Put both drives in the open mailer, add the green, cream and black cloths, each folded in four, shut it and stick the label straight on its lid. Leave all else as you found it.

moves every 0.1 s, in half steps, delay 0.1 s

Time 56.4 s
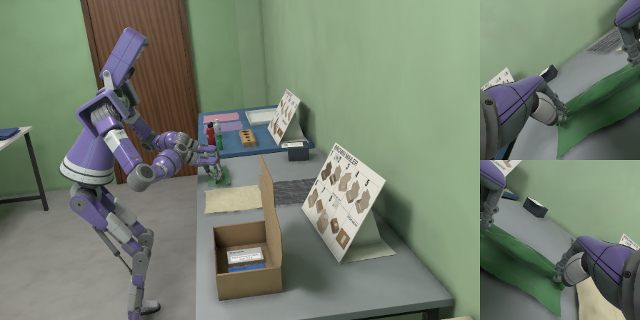C519 R458686734534594503594466508000t515537625i521550626m504549625r488547622e386653661 L455686779534594503406534492000t515462625i522450626m502454625r487453621e362660829

R511502500 L509502500
R511502500 L509502500
R509502500 L512502501
R509502500e510496502 L510502502
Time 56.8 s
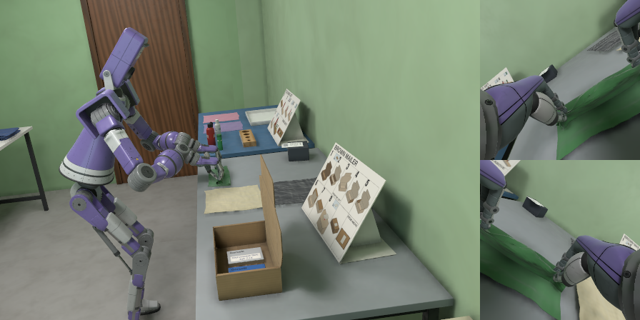C519 R460687734534594503594466508000t515537625i521550626m504549625r488547622e386652662 L456687779534594503406534492000t515462625i522450626m502454625r487453621e363660828

Re509496500 L507500501
hold
R500500500
hold
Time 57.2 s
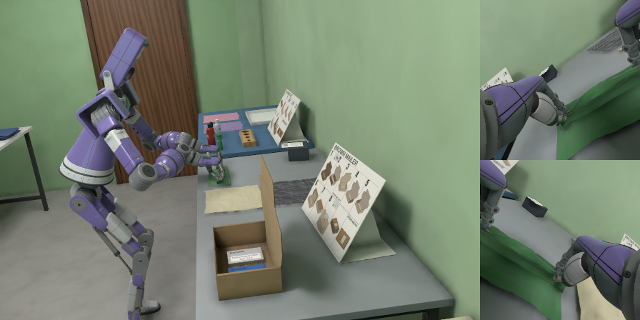C519 R461687734534594503594466508000t515537625i521550626m504549625r488547622e388652662 L458687779534594503406534492000t515462625i522450626m502454625r487453621e364660828

Ri498480490m501492495r500501500 Lt504466484r500499500
R497500499t502521491i499491496m500501498r499508501 L497502499t503478491i498510496m501499499r499492502
R496500500t500496499i500512501m499514501r498524503 L496500500t501504499i499489501m501482502r499480502
R493500499t500478500i500527500m498526502r499533501 L493500499t500522499i499474500m500474501r499470502
R493500499t500473500m499528500r500524500 L494498501t500527499i499474499m501474500r500479500
